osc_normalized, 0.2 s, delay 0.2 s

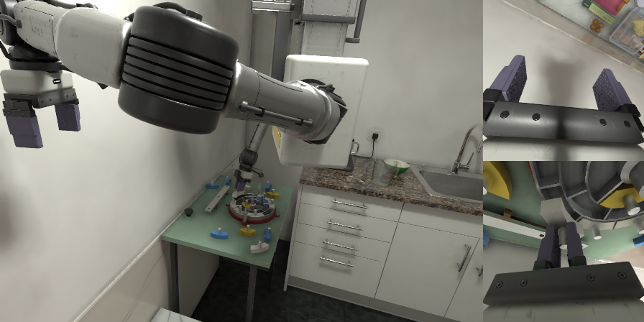R 198 -484 916, 24 14 -96, -49 87 0, 12. L 525 358 1427, 0 0 -100, 0 100 0, 94. Base. Camera 183 814 1572, 1 -93 -36, -100 -3 6

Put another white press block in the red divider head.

[-0.006, -0.004, -0.062, 0.000, 0.000, 0.007, 1.00, 0.000, 0.000, 0.000, 0.000, 0.000, 0.000, -1.00, 0.000, 0.000, 0.000]
